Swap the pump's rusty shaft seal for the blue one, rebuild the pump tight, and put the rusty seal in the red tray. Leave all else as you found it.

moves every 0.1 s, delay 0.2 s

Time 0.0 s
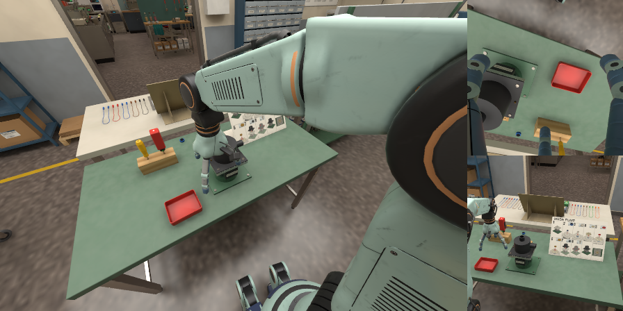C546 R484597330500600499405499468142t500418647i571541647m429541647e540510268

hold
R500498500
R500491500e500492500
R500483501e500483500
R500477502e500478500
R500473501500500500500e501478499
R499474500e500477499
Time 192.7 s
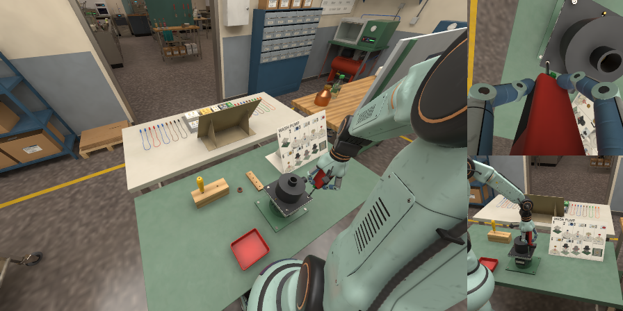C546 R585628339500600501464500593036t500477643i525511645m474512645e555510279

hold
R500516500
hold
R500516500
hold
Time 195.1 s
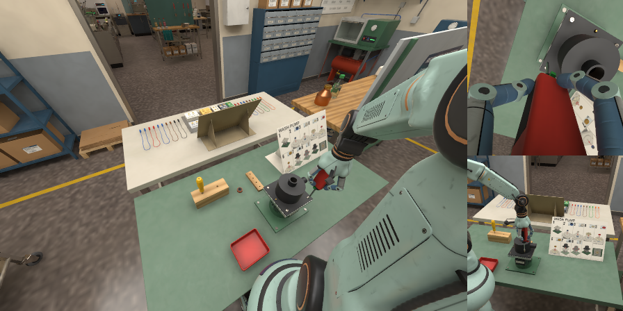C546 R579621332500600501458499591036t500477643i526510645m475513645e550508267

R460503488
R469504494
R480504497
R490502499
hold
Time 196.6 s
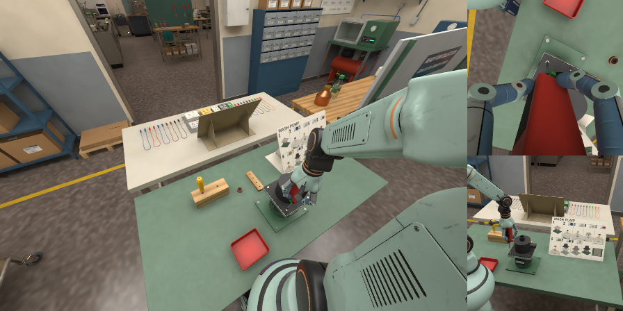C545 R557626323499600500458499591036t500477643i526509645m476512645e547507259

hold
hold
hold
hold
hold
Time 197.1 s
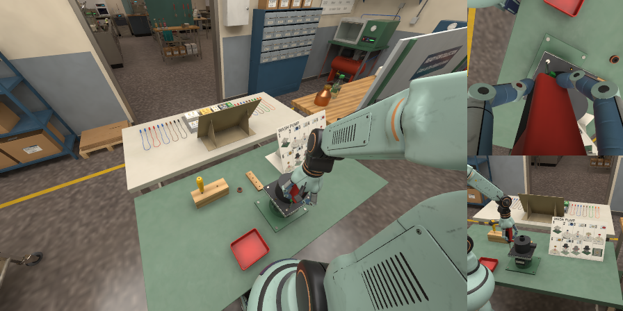C546 R557626323500600501458499591036t500477643i526509645m476512645e546507259

R500514499
hold
R500514500
R500515500
hold
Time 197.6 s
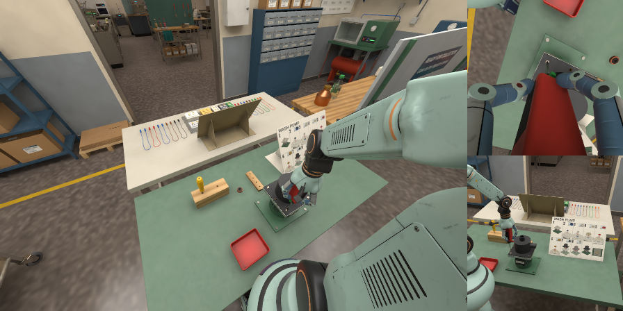C546 R557627323500600501458499591036t500477643i526509645m475512645e547507259

hold
hold
R500515500
hold
R499515500
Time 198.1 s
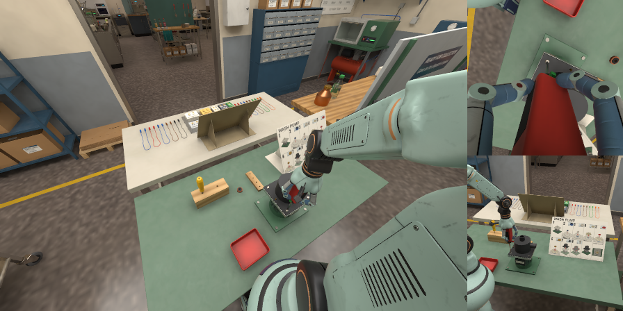C546 R557627323500600501458499591036t500477643i526509645m475512645e547507260

hold
R500515499
R500515499
hold
R500515500
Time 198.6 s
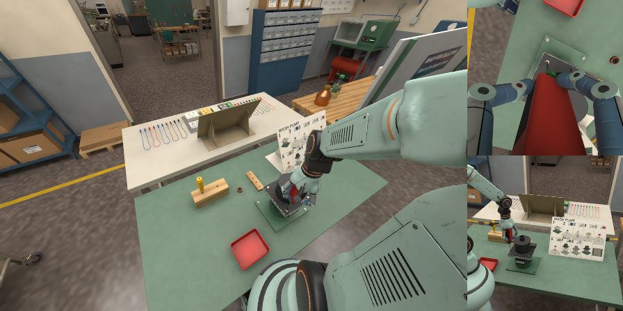C546 R557628323500600501458499591036t500477643i526509645m475512645e547507260

hold
R500515500
R499515499
hold
hold
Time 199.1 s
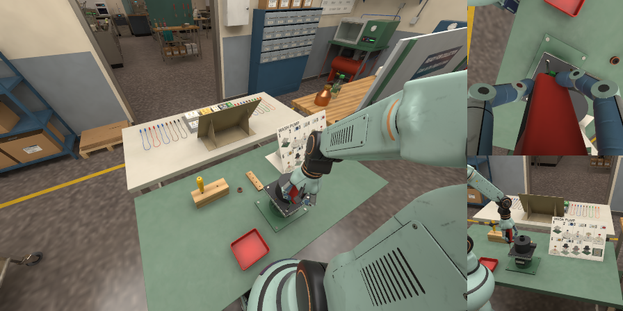C546 R558628323500600502457499590036t500477643i527508645m477514645e547507260

R499516499
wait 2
R500511499498498500500
R500506499498494500500
R500500499
R500493499
R499484500
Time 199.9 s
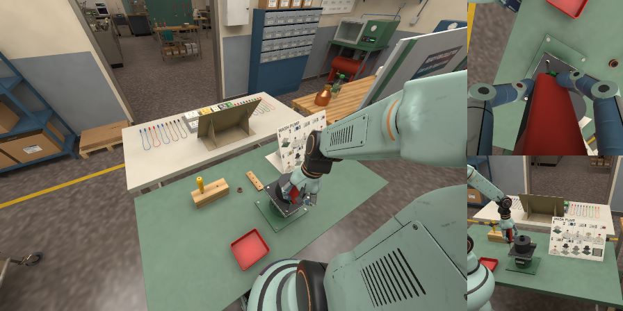C546 R557628323500600501453499588036t500477643i527508645m476513645e547507259

R496478503500500500500
R485483514
R474491526
R471498534
R474500538
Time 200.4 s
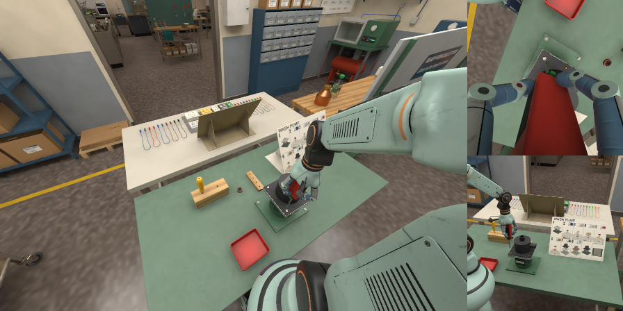C546 R554621325500600501451500587036t500477643i527508645m476513645e546507256

R481502540
R488503539
R493504531
R496504520
R499502509
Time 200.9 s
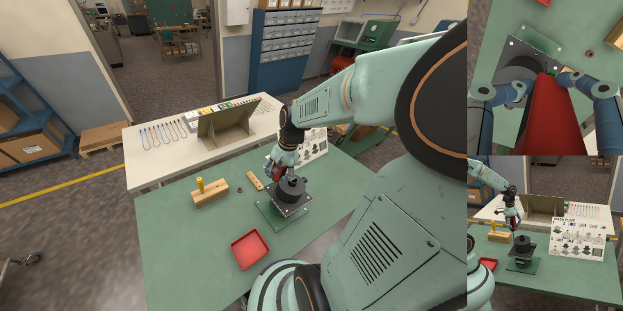C546 R543621345501600499451501587036t500477643i527508645m476513645e546509274

R500500502
hold
hold
R500501500
R500509501
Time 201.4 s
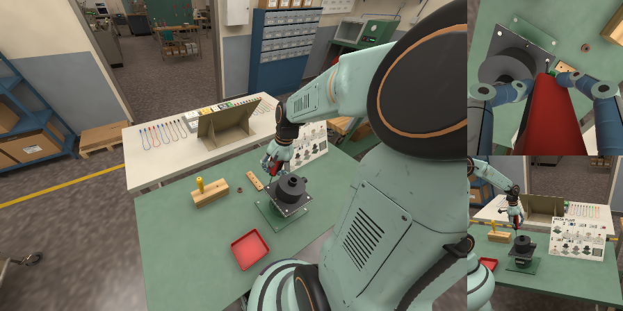C546 R541622350500600500451500587036t500477643i527508645m476513645e545510279

R501516502
R501519501
R500517500
R500518499
R500517500
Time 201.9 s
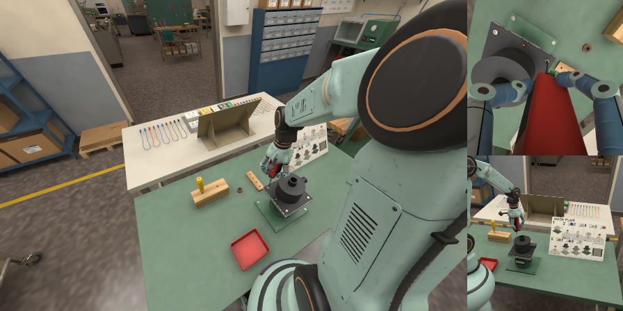C546 R542627351500600500451500587036t500477643i527508645m477513645e545511282

hold
hold
hold
hold
hold
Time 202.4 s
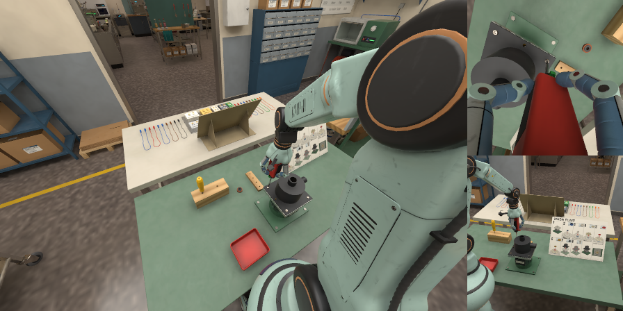C545 R542627352500600501451499587036t500477643i527508645m476513645e545511283

hold
hold
hold
R499516500
hold
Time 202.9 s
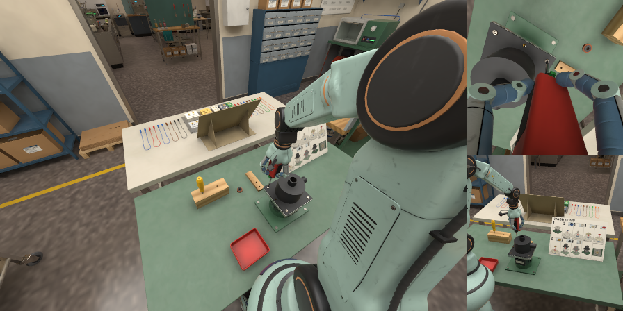C546 R542627351500600501451499587036t500477643i527508645m476513645e545511283

R500517500
hold
hold
hold
hold
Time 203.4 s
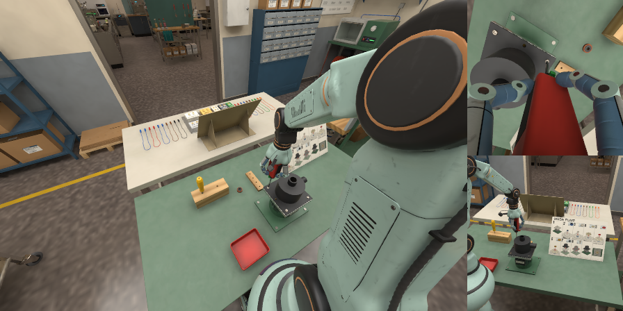C545 R541627351500600501451499587036t500477643i527508645m476513645e545511283

hold
R500517501
hold
hold
hold
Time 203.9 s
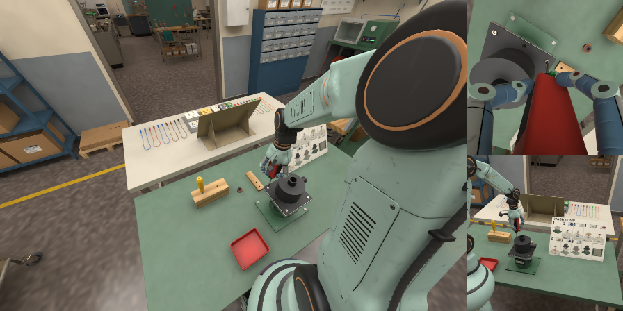C545 R541628352500600501451499587036t500477643i527508645m477513645e545512284

hold
R499516500
R500517500
hold
hold
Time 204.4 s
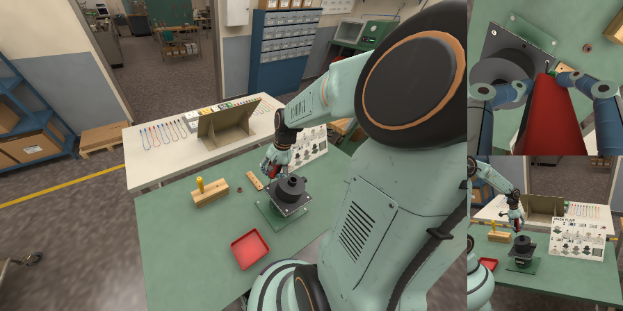C546 R541628351500600501451499587036t500477643i527508645m477514645e545512284

hold
R499517500
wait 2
R499512500499498500500
R500507500499495500500
R500500500499496500500
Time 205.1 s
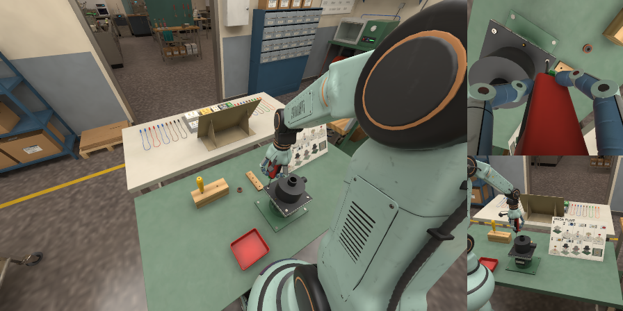C545 R541628352500600501450499587036t500477643i528507644m478514645e545512284

R500493500
R501484501
R504478503
R514484514
R525492525
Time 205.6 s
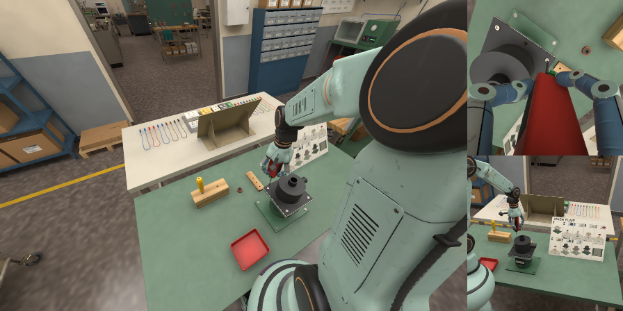C546 R542625351500600500445500584036t500477643i527508645m477514645e545511281

R534498529
R538500525
R541501518
R540503511
R530504506
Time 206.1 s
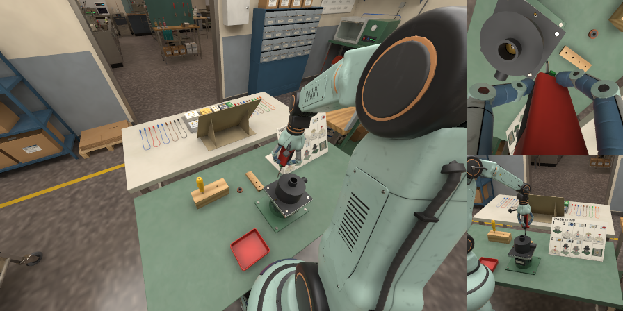C546 R555620363500600500445500584036t500477643i527508645m477514645e549514288

R519504503
R508502501
R502501500
hold
hold
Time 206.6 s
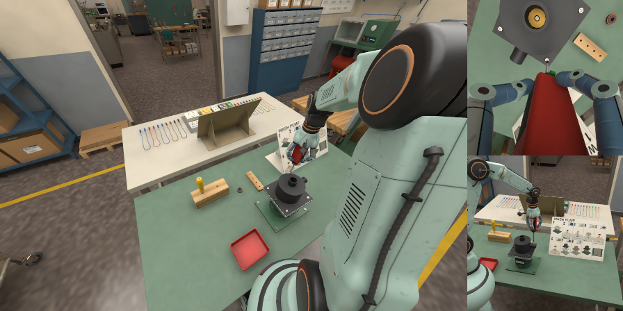C546 R569622367500600500445500584036t500477643i527508645m477514645e553516293

R500500500
R501508500
R501516500
R500519500
R500517500
R500517499
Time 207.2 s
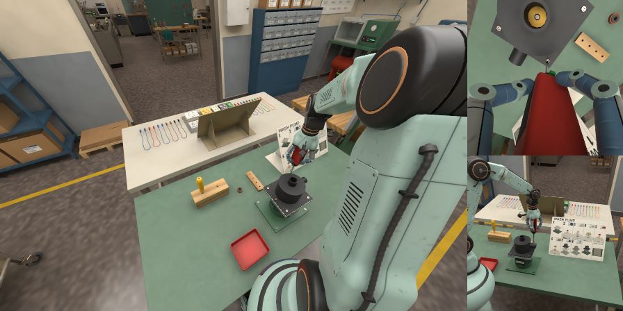C546 R569626367500600500445500584036t500477643i527508645m477514645e554517295

R500517500
hold
R500518500
hold
hold
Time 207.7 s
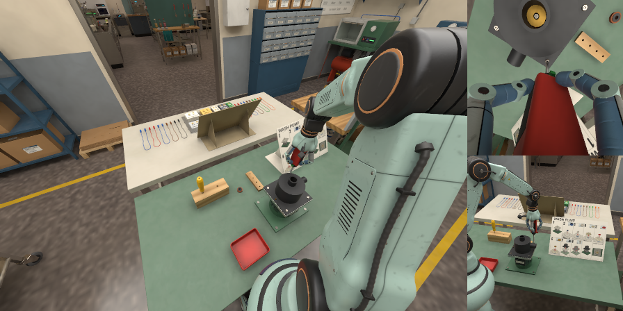C545 R569627368500600501445499584036t500477643i527508645m477514645e554517297

hold
hold
hold
hold
R500518500
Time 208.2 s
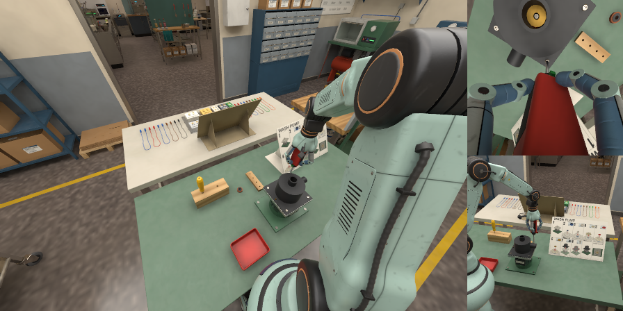C545 R569627368500600501445499584036t500477643i527508645m477514645e554517297

hold
hold
hold
R500518500
hold
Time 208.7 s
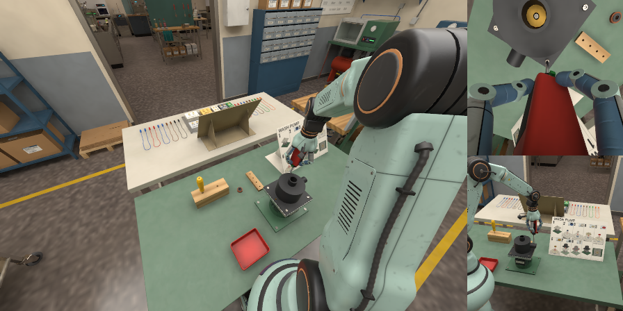C545 R569627368500600501445499584036t500477643i527508645m477514645e554517297

hold
hold
R500518500
hold
hold
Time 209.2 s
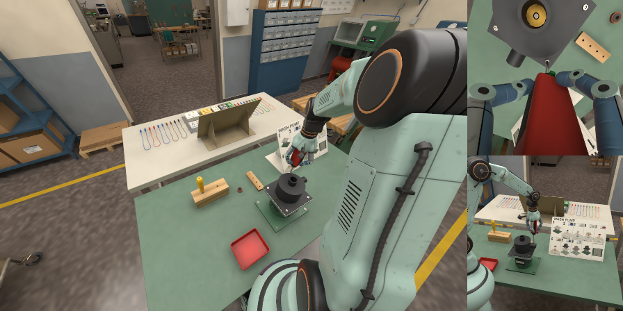C545 R569628368500600501445499584036t500477643i527508645m477514645e554517297

hold
R500518500
hold
R500518500
hold
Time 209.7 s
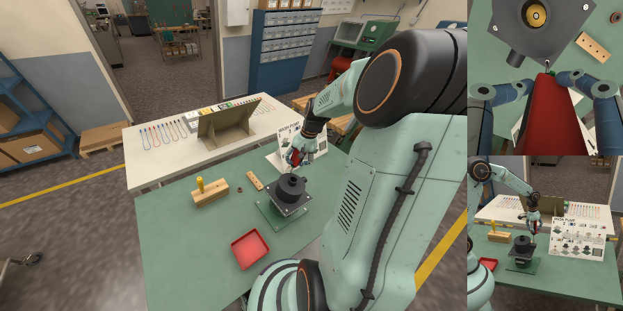C545 R569628368500600501445499584036t500477643i527508645m477514645e554517297

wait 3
R500519500
hold
hold
R500513500498498500500
R500508500498495500500
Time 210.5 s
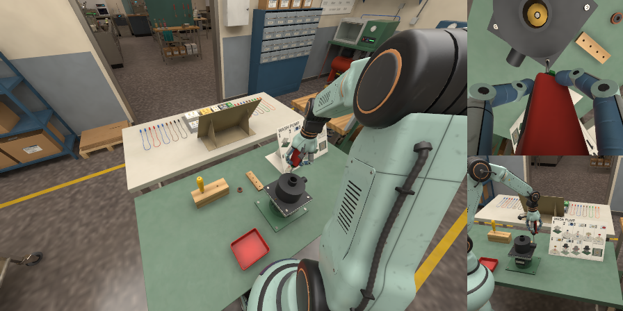C545 R569628368500600502444499583036t500477643i528507644m478515645e554517297

R500501500
R499492500499499500500
R495483499500496500500
R488477499500492500500
R473488500499485500500
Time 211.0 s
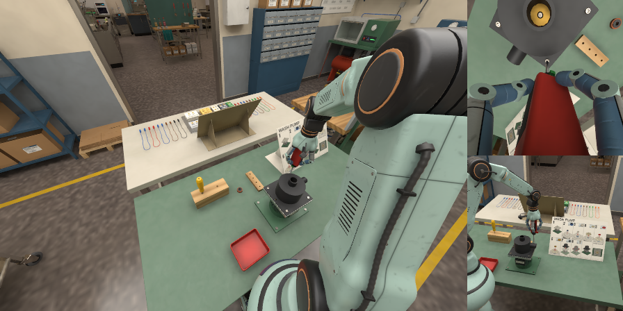C546 R569626367500600500439500579036t500477643i528507645m478514645e554517295

R459501501499478500500
R447509501499476500500
R441510500500477500500
R439511500500476500500
R439511500500476501500
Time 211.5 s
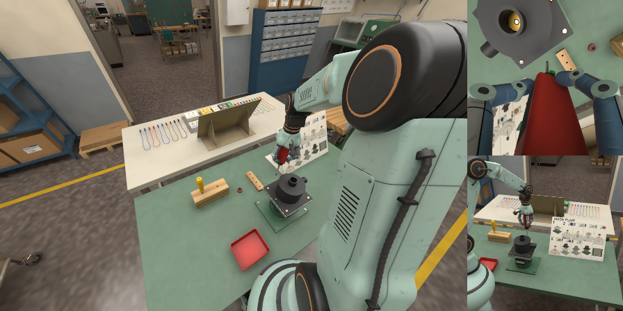C546 R549624367500600500416501554036t500477643i528507645m478514645e548516293

R438512500500477501500
R439512500500477501500
R439511501500477501500
R439511501500476501500
R439511500500476501500
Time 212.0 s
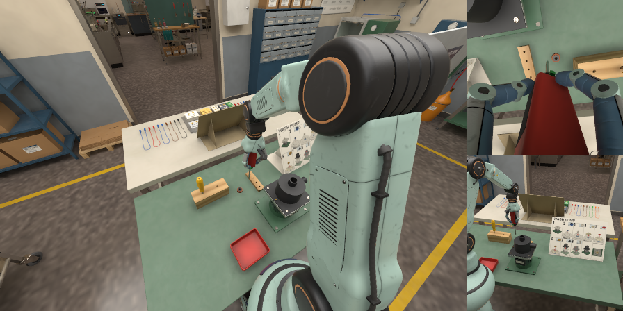C546 R516630367501600500401501513036t500477643i528507645m478514645e537519297

R440511500500477501500
R443511500500477501500
R449511500500479501500
R467513501500485501500
R486515501500492501500
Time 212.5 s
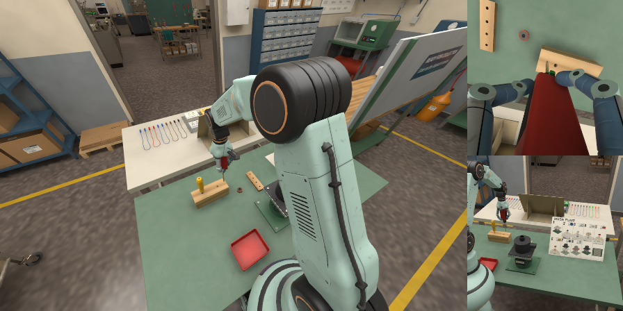C546 R484636366501600500405501469036t500477643i528507645m478514645e522526303

R497511500500497501500
hold
hold
hold
R500508501
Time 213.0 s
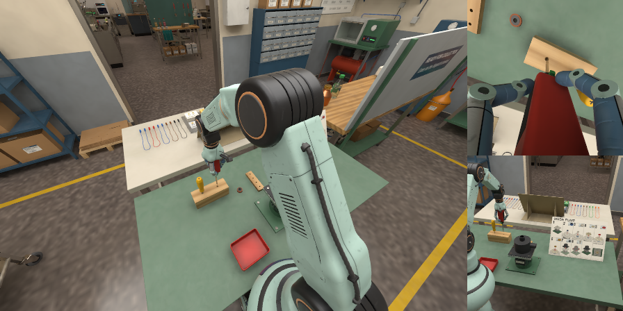C546 R478641366500600500409500459036t500477643i528507645m478514645e517530306

R500517501
R500524501
R500527500
R500529499
R500529499
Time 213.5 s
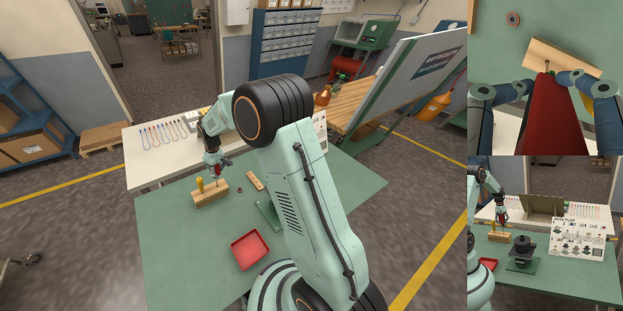C546 R478650367500600500409500459036t500477643i528507645m478514645e515533309

R500523500
R500516499
R500507499
hold
R500499500
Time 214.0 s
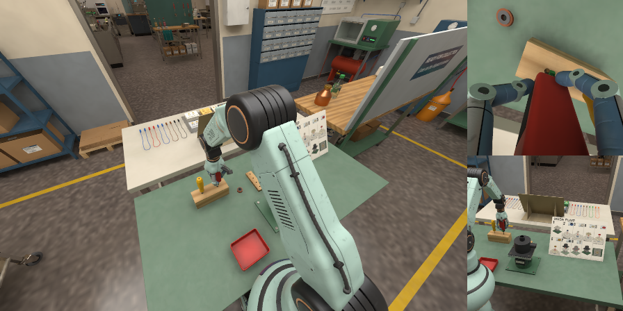C546 R478662367500600500409500459036t500477643i528507645m477514645e512539314

hold
R500500500t500526485i460482472m537478472
Rt500510496i484493494m515491494
Rt500499500i501500500m499500500
Rt500497500i502501500m498501500
Rt500496500i503502500m496502500
R501499500500499500500t500484502i510510500m487508500
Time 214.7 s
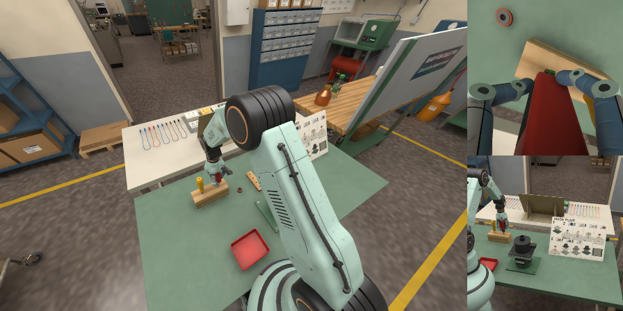C546 R478663367500600500409500459039t500476644i529508646m476515646e512540314

Rt500483502i509513500m486508500
Rt500487502i506510501m490505500
Ri501505501
Ri500502501
R500499500i499501500
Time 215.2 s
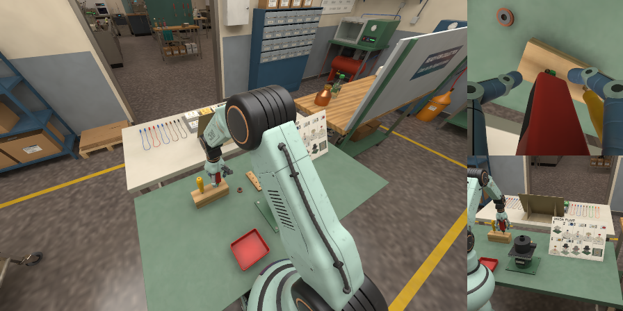C546 R478662367500600500409500458070t500458646i539519646m463522646e512540314

R500490500
R499479500
R500467499
R500458500
R500455500
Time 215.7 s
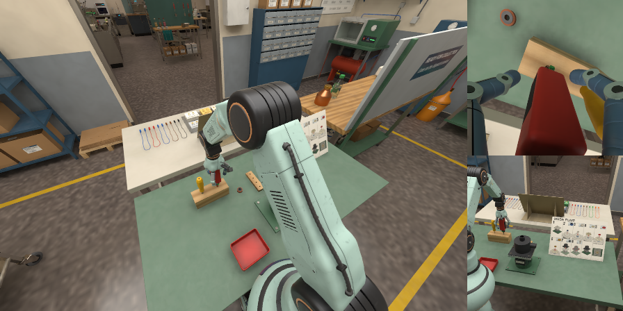C546 R478656367500600500409500458071t500456646i538521647m462522646e513537313

R500457500
R500466500
R500478500
R500490500
hold
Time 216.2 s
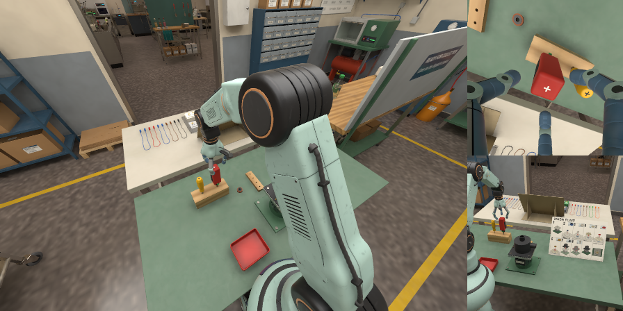C546 R478635367500600500409500458071t500456646i538521647m462522646e518528305

hold
R500500500
R502499500500501500500t500505500i495497500m505497500
R509496501500502500500t500512500i490494500m510494500
R520494502500503500500i490494500m510494500
R537501504500504500500t500504499i493497498m506496499
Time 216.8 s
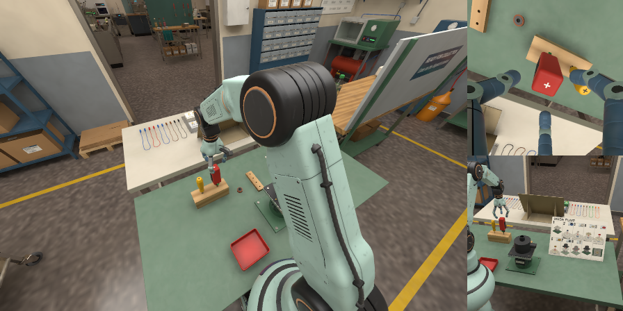C546 R478633367500600500409500459070t500457646i537521647m462522646e519527304

R551511505500505500500t500519493i475486489m524486490
R555523506500505500500t500506499i491495498m508495498
R550534506500505500500t500521492i476486488m524486488
R533547504500506499500t500491504i512507505m489506505
R518558502500507499500i514508506
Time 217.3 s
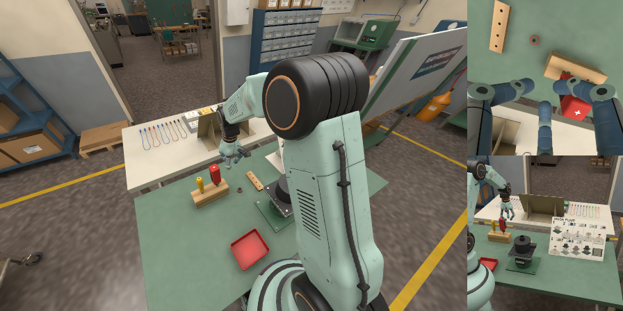C546 R499637369499600500406499466023t500478643i515509641m484509641e527525304

R506563501500507500500
R501563500501506500500
R500562499501505500500
R499557499501505500500
R499543500501504500500
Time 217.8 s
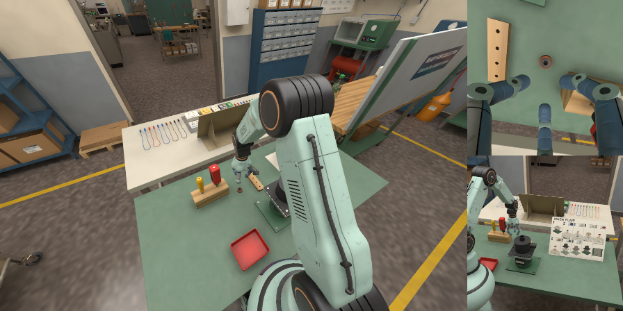C546 R509667370500600499403500477044t500469646i526515647m474515646e527537319

R499528499500503500500
R500513500
R500504500
hold
hold
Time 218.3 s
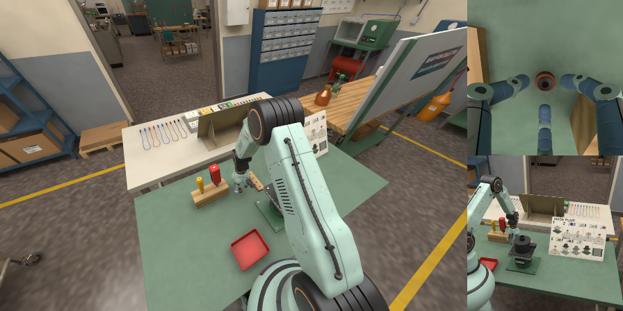C546 R509687370500600499401500484046t500469647i527515647m473515646e523550328

R499507499
R499514499
R500515499
R500511500
R500506500
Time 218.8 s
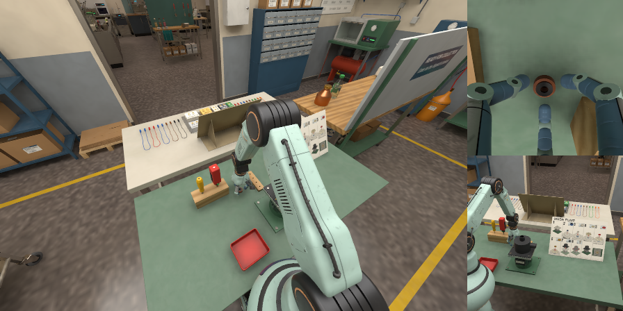C546 R508691370500600499401500484046t500469647i527515647m473515646e523553329

hold
hold
Rt500512500i490494500m510495500
hold
Rt500503500i497499500m502499500
Rt500505498i493496497m507496497
